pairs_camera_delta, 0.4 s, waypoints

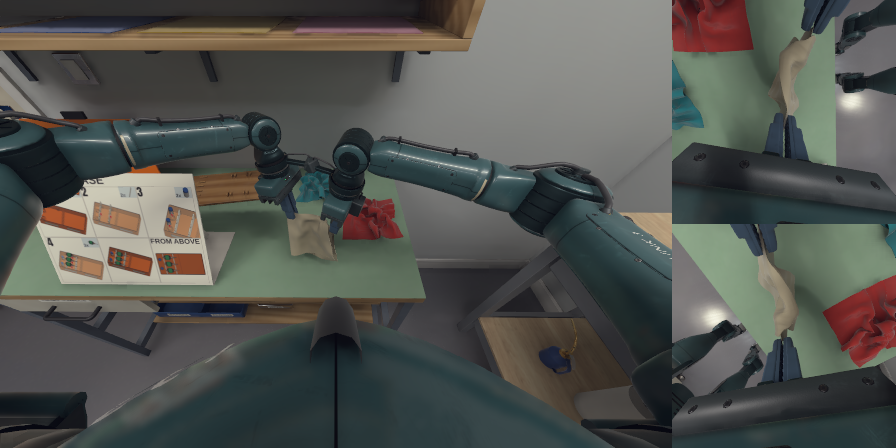R -2 7 538, -16 62 77, 37 -69 63, 2. L -113 -29 571, 15 71 69, -36 69 -62, 5. Base. Head 0 48. Camera 576, 0 -67 -74

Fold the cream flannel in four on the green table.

R: position x=-5 y=-28 z=+24 rotation rx=+0.4 ry=-10.9 rz=-12.2 grip=-2 | L: position x=-12 y=-4 z=+3 rotation rx=+0.0 ry=-11.1 rz=-12.2 grip=+2 | base forward=+0 left=+0 turn_left=+0.0 | head pan=+0.1 tilt=+0.0
